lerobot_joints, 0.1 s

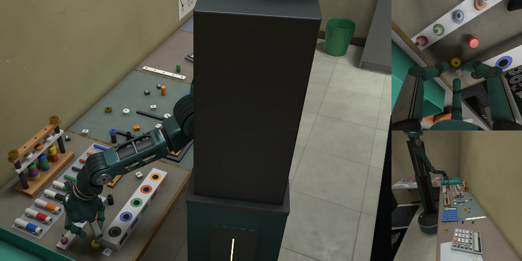R joints -119 19 57 -9 -41 -161, -134 390 61, -2 -8 -100, 27 -96 7, 36, tips 0 -27 152, 23 13 152, -23 13 152. Torso joints 829. Base. Camera -786 0 1008, 76 12 -63, 16 -99 0
{"j1.pos": -119.3, "j2.pos": 19.1, "j3.pos": 57.2, "j4.pos": -9.4, "j5.pos": -41.2, "j6.pos": -160.7, "grip.pos": 25, "thumb_x.pos": 0.0, "thumb_y.pos": -26.6, "thumb_z.pos": 151.9, "index_x.pos": 22.6, "index_y.pos": 13.1, "index_z.pos": 152.1, "middle_x.pos": -23.2, "middle_y.pos": 13.4, "middle_z.pos": 152.3, "t1.pos": 829.2, "forward.pos": 0.0, "left.pos": 0.0, "turn_left.pos": 0.0}

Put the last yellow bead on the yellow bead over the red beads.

{"j1.pos": -118.5, "j2.pos": 21.6, "j3.pos": 47.3, "j4.pos": -7.1, "j5.pos": -33.4, "j6.pos": -164.1, "grip.pos": 25, "thumb_x.pos": 0.0, "thumb_y.pos": -26.6, "thumb_z.pos": 151.9, "index_x.pos": 22.4, "index_y.pos": 12.7, "index_z.pos": 152.0, "middle_x.pos": -23.6, "middle_y.pos": 13.0, "middle_z.pos": 152.2, "t1.pos": 829.2, "forward.pos": 0.1, "left.pos": 0.0, "turn_left.pos": 0.0}
